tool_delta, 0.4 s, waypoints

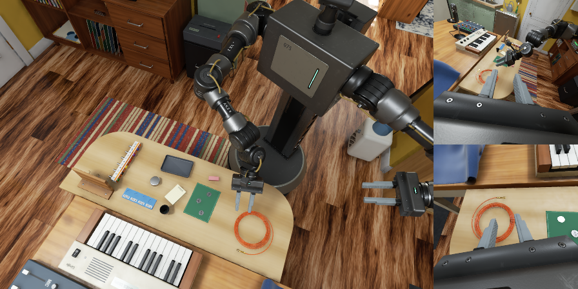R 128 944 272, -10 68 -73, -99 -1 12, 35. L 450 695 247, -92 36 15, 16 -1 99, 33. Base. Camera 1054, 3 87 50, 100 -3 0

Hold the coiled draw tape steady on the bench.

R468507565483494519500 L543521512496503503500 B500500500
